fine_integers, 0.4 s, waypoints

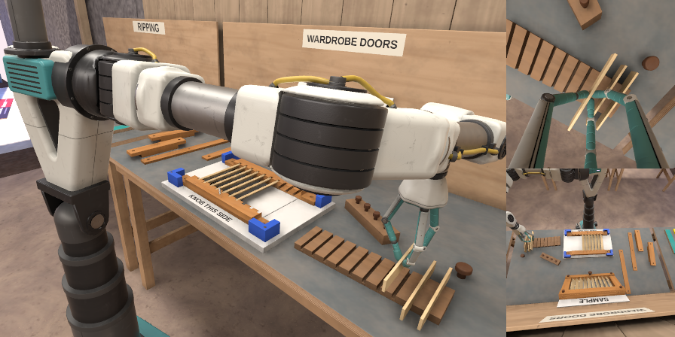R 300 -669 77, 1 1 -100, -20 -98 -2, 6, tips 0 -10 200, 7 5 199, -8 5 200. Base. Camera -351 -692 549, 77 47 -42, 53 -85 0
30029,-66918,7664,-31102,3162,-76,582,0,-1005,20005,738,483,19942,-758,497,19968,0,0,0

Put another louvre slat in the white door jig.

34802,-52834,9941,-28216,3100,-439,0,0,-387,19802,494,-48,19783,-627,49,19871,-14,-5,0
